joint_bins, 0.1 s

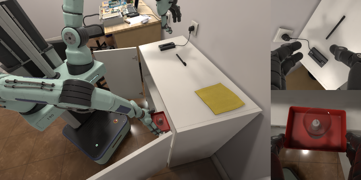R joints -20 95 7 81 41 -23 30, 576 209 505, 35 35 -87, 71 -71 0, 145, tips 0 -85 177, 15 83 178, -15 83 179. L joints 27 5 -5 109 -51 39 67, 500 620 1017, 31 34 -89, -4 -93 -36, 68, tips 0 46 176, 15 -45 178, -15 -45 178. Torso joints 461. Camera 795 -165 1362, -45 49 -74, 83 55 -14

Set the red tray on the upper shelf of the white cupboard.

118 132 118 114 138 143 123 218 128 128 128 128 128 128 128 128 128 128 128 128 128 128 128 128 116 128 128 128 128 128 128 128 128 128 128
